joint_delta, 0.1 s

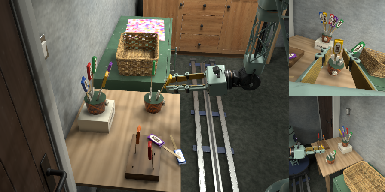R joints 74 57 120 94 78 -8, 532 -546 964, 96 19 -20, 23 -96 18, 48. Torso joints 162. Base. Camera 303 482 1687, 27 -75 -61, -94 -34 1

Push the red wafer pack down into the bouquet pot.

R510497502490500501500 B500500500
